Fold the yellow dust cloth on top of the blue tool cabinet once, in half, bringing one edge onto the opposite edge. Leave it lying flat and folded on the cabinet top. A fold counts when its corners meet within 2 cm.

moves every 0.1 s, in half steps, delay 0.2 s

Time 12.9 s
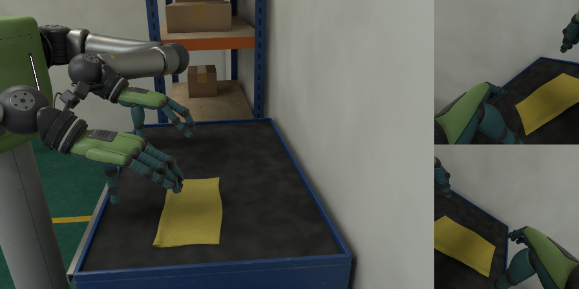C525 R469580381531595503595469498096t515487623i521606624m504606625r487607622l472604602e361549329 L469579435531595496405531502096t515512623i521398625m504394625r487393621l472396602e466550514

R500498500 L500498500
hold
hold
hold
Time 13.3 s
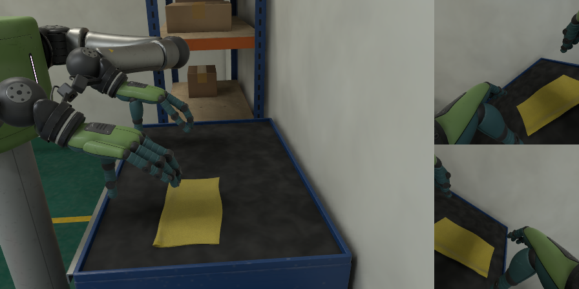C525 R468578381531595503595469498096t515487623i521606624m504606625r487607622l472604602e361548329 L469577435531595496405531502096t515512623i521398625m504394625r487393621l472396602e467546514

hold
hold
hold
hold
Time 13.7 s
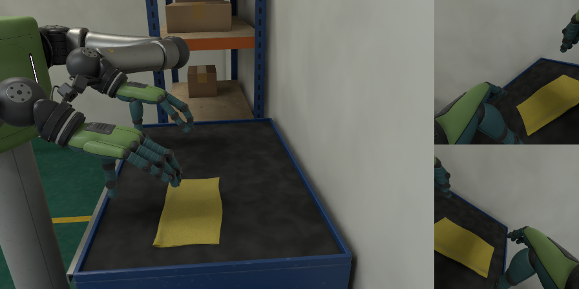C525 R469578381531595503595469498096t515487623i521606624m504606625r487607622l472604602e361548329 L469577435531595496405531502096t515512623i521398625m504393625r487393621l472396602e467546514

hold
hold
hold
hold
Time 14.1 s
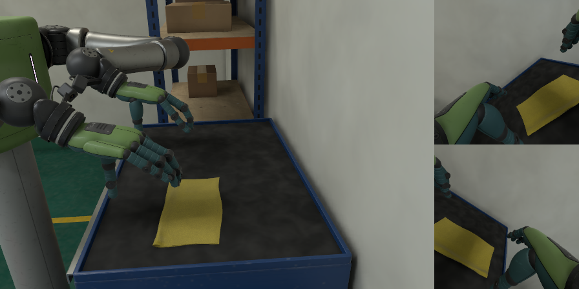C525 R469578381531595503595469498096t515487623i521606624m504606625r487607622l472604602e361548329 L469577435531595496405531502096t515512623i521398625m504394625r487393621l472396602e467546514

done
